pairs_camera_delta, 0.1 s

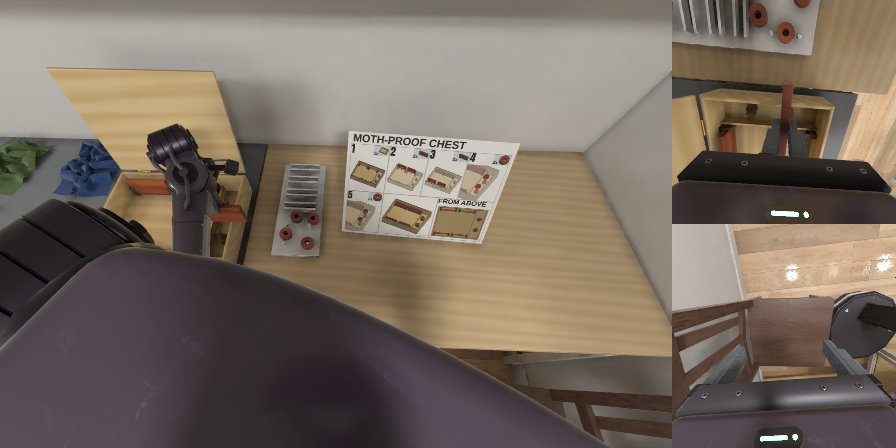R 530 638 395, 0 48 87, -100 -4 2, 110. L -299 -43 702, 1 48 88, -4 87 -48, 11. Base. Head 27 61. Camera 1568, 0 -49 -87

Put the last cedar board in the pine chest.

R: position x=+0 y=+0 z=+0 | L: position x=-43 y=+20 z=-10 rotation rx=-0.2 ry=-0.3 rz=+0.1 grip=-11 | base forward=+0 left=+0 turn_left=+0.0
